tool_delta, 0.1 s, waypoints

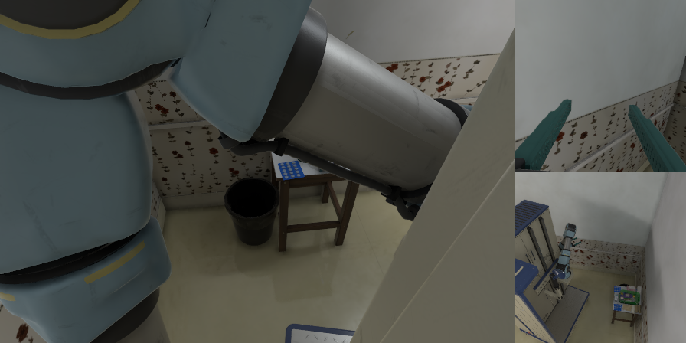R -273 365 129, -83 7 55, 56 4 83, 80. Camera 1185, -3 69 72, 100 4 0

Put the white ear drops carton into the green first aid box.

R497511506
